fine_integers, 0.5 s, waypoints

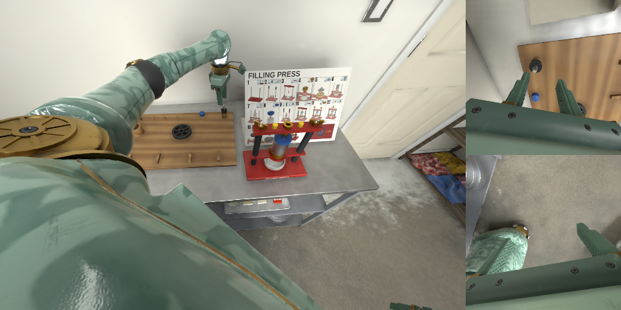R 351 -449 722, 0 0 -100, 0 -100 0, 110. L 564 476 932, 0 -1 -100, -92 -39 1, 46. Base. Head 40 55. Camera 124 46 1359, 44 37 -82, 64 -77 0
35142,-44899,72166,-31401,-12,77,11000,56398,47586,93222,26097,-17319,6,4583,0,0,0,6952,9540

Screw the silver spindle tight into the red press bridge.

35133,-44875,72178,-31400,-12,73,11000,56384,47606,93205,26097,-17318,9,4583,1867,447,-2,6947,9540
